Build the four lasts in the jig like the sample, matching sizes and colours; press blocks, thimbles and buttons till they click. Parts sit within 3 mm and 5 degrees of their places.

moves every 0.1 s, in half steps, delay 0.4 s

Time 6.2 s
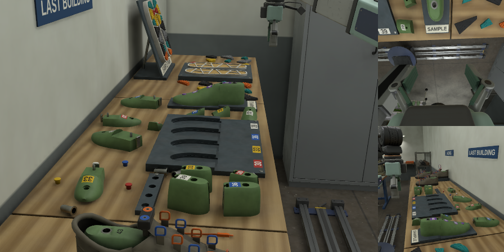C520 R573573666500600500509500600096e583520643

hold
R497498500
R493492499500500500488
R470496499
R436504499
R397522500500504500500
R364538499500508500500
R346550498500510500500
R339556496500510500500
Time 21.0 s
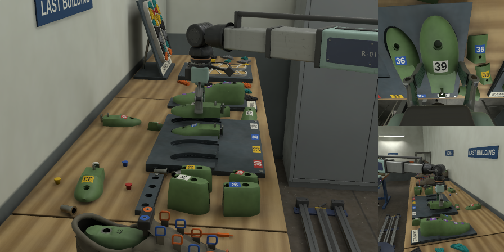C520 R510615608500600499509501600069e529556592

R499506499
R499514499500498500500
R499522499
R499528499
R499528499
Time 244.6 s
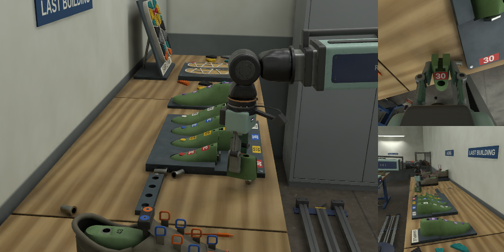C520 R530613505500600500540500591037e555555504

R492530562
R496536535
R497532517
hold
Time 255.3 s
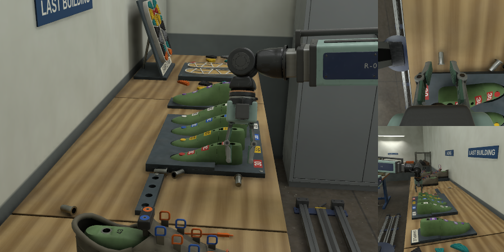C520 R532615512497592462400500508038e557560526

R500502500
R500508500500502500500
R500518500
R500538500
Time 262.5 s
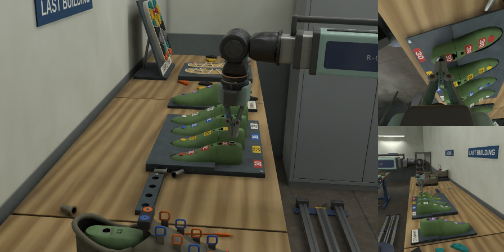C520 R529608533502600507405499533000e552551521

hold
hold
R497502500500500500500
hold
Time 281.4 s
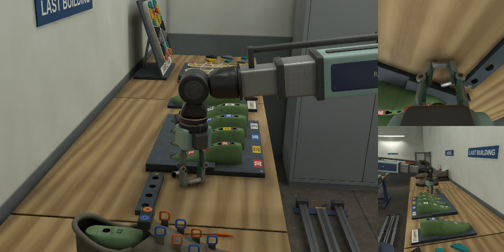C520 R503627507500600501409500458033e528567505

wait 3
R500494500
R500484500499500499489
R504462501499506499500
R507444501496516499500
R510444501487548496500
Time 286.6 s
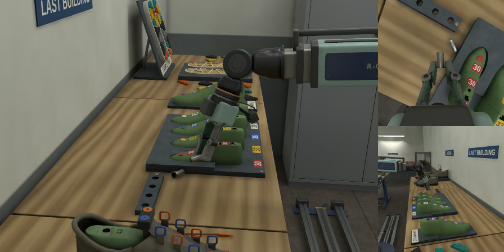C520 R511612516468594485458500591018e554559518

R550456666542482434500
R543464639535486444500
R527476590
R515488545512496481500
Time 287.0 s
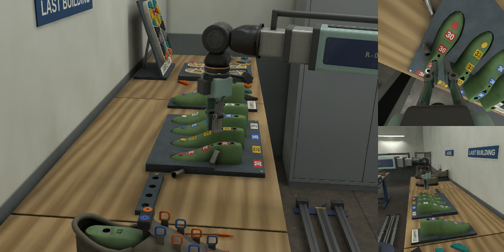C520 R518603539503600503449500586002e542548529

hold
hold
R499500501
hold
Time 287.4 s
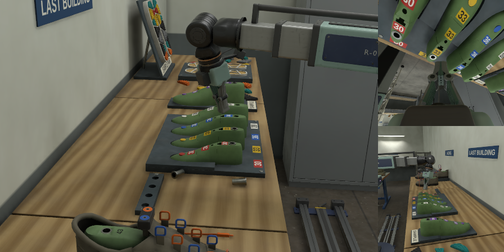C520 R524598559529594519443500582000e532546539

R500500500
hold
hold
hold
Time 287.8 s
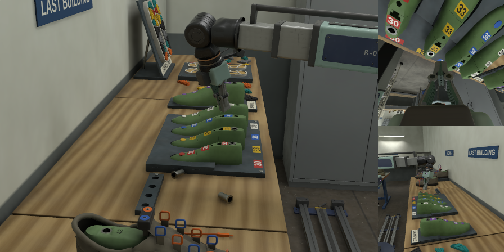C520 R525598560530593521443500582000e531546540

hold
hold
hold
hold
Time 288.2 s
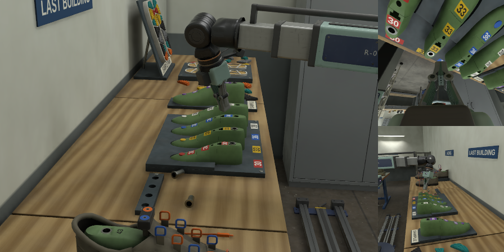C520 R525598560531593521443500582000e531546540

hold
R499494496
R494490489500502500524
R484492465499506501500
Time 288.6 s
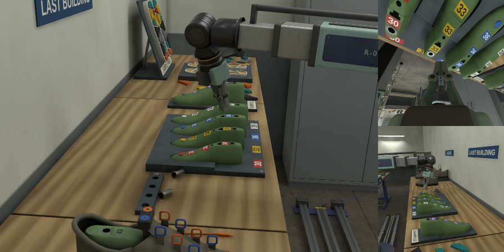C520 R525598560531593521443500582000e531546540

R472498440499516501500
R469506428497552506500
R469510428496590510500
R469514428496622516500
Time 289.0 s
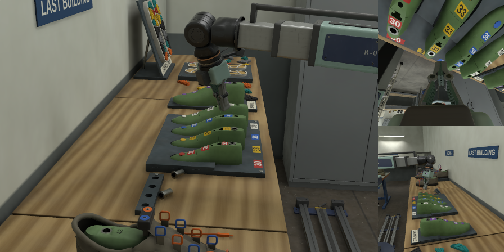C520 R525597560531593521443500582000e531545539

R465518421497636517500
R458522409500642520500
R452526397504644518500
R448528390506646517500
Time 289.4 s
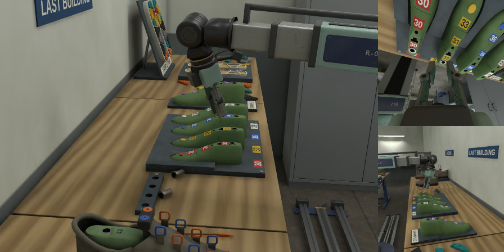C520 R520598549532594511469499595024e526545535

R446530386510646515500
R445532385512646514500
R445532385514646511500
R446530389516646507500
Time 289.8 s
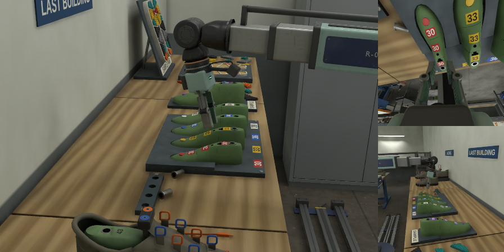C520 R513601535522597491543499590024e525546534

R449528395517646505500
R456526407518644501500
R464524420516640498500
R469522434514624497500
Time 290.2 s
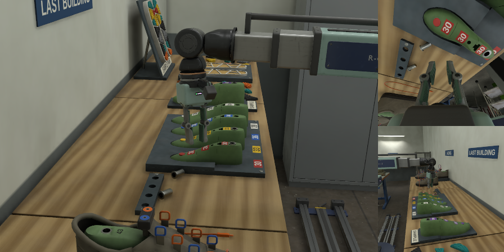C520 R504606517506599488594499534024e526550522

R472522442510604496500
R472526442507568496500
R472530442504538499500
R478532454
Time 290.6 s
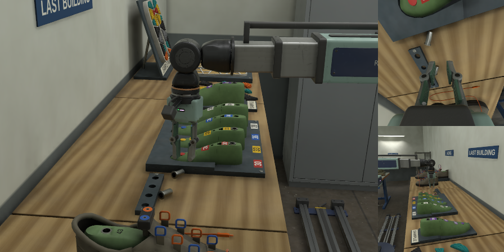C520 R498610503499600496591499459024e524553505

R487528470
hold
hold
hold
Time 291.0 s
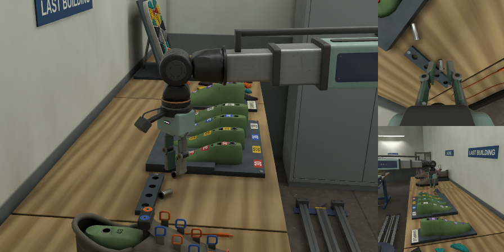C520 R494614495500600500571500429024e518556495

hold
R499504501499496499495
R497506506497492500500
R496514510497486500500
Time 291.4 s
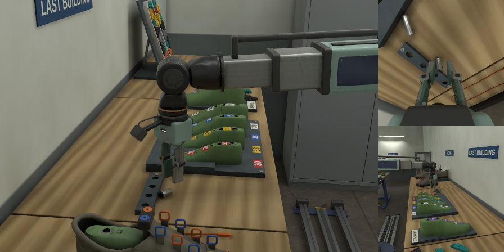C520 R492617491500600501569501428024e517559492

R493522513497484500500
R496538510499486501500
R496550507
R500550503
R500540503500498500500
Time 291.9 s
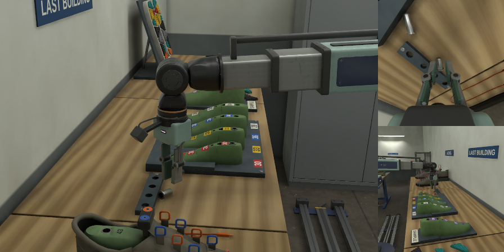C520 R492618492500600499572500431019e516559493

hold
R500510500500500500481
hold
R499502499
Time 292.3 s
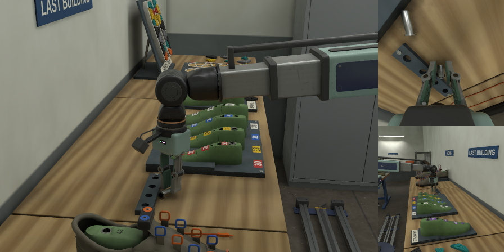C520 R491626493500600499576500435019e516565494

hold
hold
hold
hold
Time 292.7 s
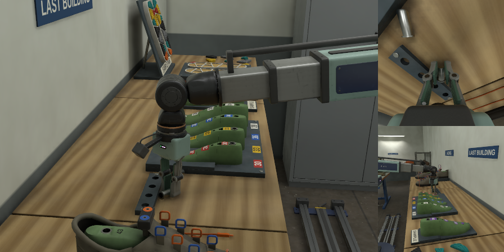C520 R491628493500600499576500435014e516567494

R500494500
R506486503500498500500
R529476517500492500500
R553474532500486500500
R563490539500484500500
R558510535500486500500
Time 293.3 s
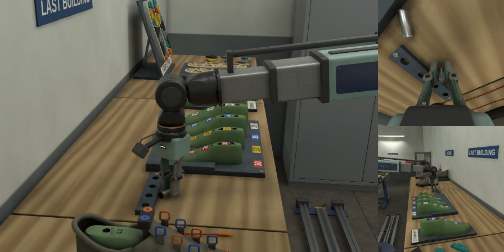C520 R491627493500600499576499435013e516567494

R537522522
R519522512
R507516507
R503508503500500500515
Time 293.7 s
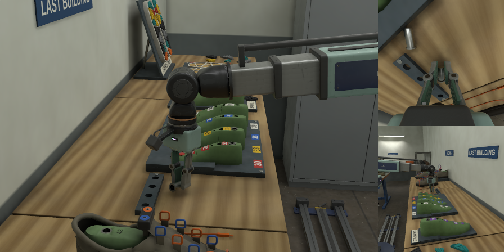C520 R498624498500600499580500440013e522565498

hold
R500502497
hold
hold
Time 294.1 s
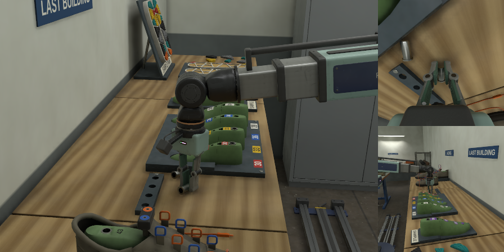C520 R502628500500600499582500442013e526567500

hold
hold
hold
R499494499
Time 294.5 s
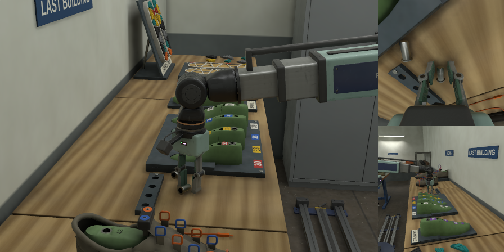C520 R502628500500600499581500442028e527567500

R497482497503500497510
R490462487518498487500
R483442478536498474500
R473436465553498463500
R468440461560500458500
R474464469549500467500
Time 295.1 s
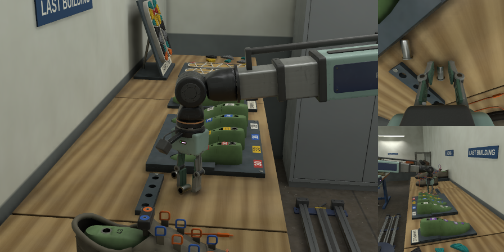C520 R501626499500600500581499442037e526567499

R483488480
R494502492
hold
hold
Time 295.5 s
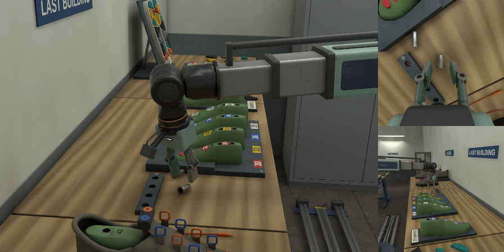C520 R498617494519595525582499443038e514561485

hold
R500500500
hold
hold
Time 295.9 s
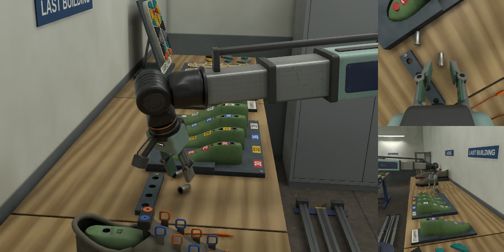C520 R496617493524591534582500443038e507563477

R500506500500502500500
R500516500500504500500
R500538500501506501500
R500554500501508501500
R501554501
R500540500
R501524501
R500512500500500500462
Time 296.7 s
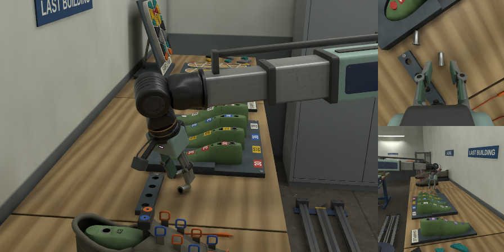C520 R496619493525591534581500441038e507565477

R499504499
hold
hold
hold
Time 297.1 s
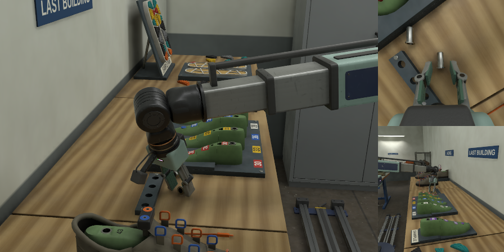C520 R496626493525591533579500439038e506571477

hold
hold
R500494500
R500482500
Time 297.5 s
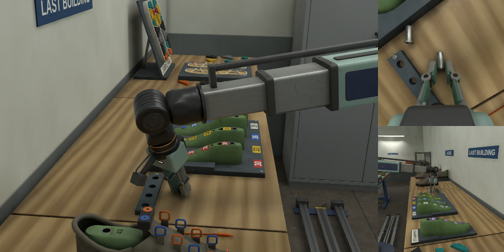C520 R496627493525591533579500439018e506571477

R503454508
R509426523
R522412555492502506500
R535412590480502514500
R548428620465504525500
R554442636454506536500
